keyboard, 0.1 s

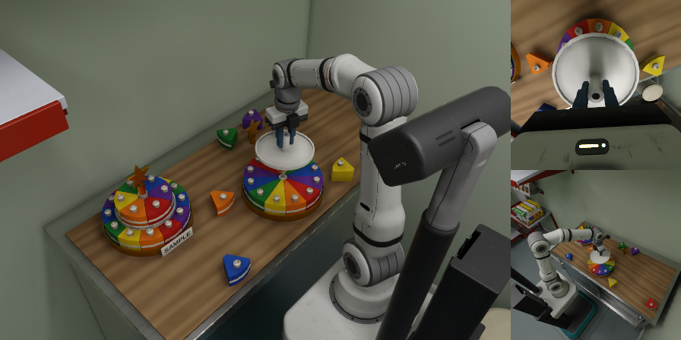R 87 829 1017, 0 100 0, 89 0 45, 25. Base. Camera 1941, 0 68 73, 100 0 0

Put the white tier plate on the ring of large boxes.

> f2 x6
